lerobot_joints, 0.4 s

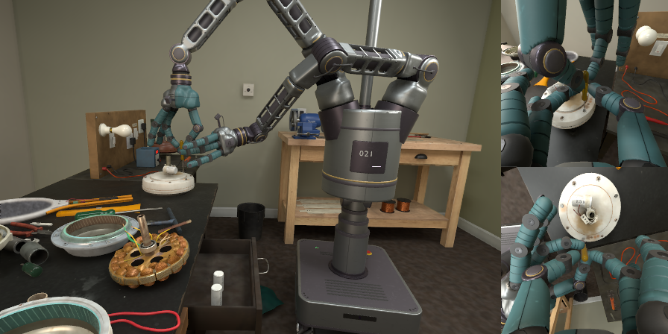R joints 33 29 -42 99 17 40 16, 310 -804 330, 0 0 -100, -8 -100 0, 21, tips 0 -25 230, 37 125 232, 0 24 234, -37 125 232. L joints -57 101 28 79 11 -64 47, 305 -793 293, 51 -83 -22, -86 -52 -1, 12, tips 0 22 232, 37 -124 233, 0 -18 234, -37 -124 232. Torso joints 156. Camera 1490 -345 496, -97 -13 -21, -14 99 4
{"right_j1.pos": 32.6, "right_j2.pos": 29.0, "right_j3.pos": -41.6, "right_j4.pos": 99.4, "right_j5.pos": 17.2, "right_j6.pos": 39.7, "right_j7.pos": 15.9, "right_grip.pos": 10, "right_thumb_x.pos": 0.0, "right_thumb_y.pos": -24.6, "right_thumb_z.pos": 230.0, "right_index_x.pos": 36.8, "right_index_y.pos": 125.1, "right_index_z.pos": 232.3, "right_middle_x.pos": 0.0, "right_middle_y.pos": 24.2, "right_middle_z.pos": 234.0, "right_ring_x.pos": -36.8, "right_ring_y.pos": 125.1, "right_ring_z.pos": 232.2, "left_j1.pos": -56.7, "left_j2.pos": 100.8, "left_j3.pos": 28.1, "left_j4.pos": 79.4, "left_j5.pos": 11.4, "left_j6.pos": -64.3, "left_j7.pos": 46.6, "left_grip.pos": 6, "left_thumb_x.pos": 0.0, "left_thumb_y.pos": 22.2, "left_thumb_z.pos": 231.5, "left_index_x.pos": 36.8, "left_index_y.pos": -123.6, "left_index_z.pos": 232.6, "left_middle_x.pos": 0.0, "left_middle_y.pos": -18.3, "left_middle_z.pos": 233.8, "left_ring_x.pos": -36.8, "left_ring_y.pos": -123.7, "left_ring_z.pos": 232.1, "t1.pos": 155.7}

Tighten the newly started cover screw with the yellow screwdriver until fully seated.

{"right_j1.pos": 42.2, "right_j2.pos": 26.1, "right_j3.pos": -28.1, "right_j4.pos": 98.9, "right_j5.pos": 5.5, "right_j6.pos": 39.0, "right_j7.pos": -28.0, "right_grip.pos": 11, "right_thumb_x.pos": 0.0, "right_thumb_y.pos": -25.7, "right_thumb_z.pos": 231.0, "right_index_x.pos": 36.9, "right_index_y.pos": 156.4, "right_index_z.pos": 213.3, "right_middle_x.pos": 0.0, "right_middle_y.pos": 23.7, "right_middle_z.pos": 234.7, "right_ring_x.pos": -36.9, "right_ring_y.pos": 150.4, "right_ring_z.pos": 217.7, "left_j1.pos": -56.7, "left_j2.pos": 100.8, "left_j3.pos": 28.1, "left_j4.pos": 79.4, "left_j5.pos": 11.4, "left_j6.pos": -64.3, "left_j7.pos": 46.7, "left_grip.pos": 0, "left_thumb_x.pos": 0.0, "left_thumb_y.pos": 17.1, "left_thumb_z.pos": 229.6, "left_index_x.pos": 36.9, "left_index_y.pos": -124.3, "left_index_z.pos": 231.7, "left_middle_x.pos": 0.0, "left_middle_y.pos": -10.3, "left_middle_z.pos": 230.8, "left_ring_x.pos": -36.9, "left_ring_y.pos": -124.2, "left_ring_z.pos": 231.7, "t1.pos": 155.8}
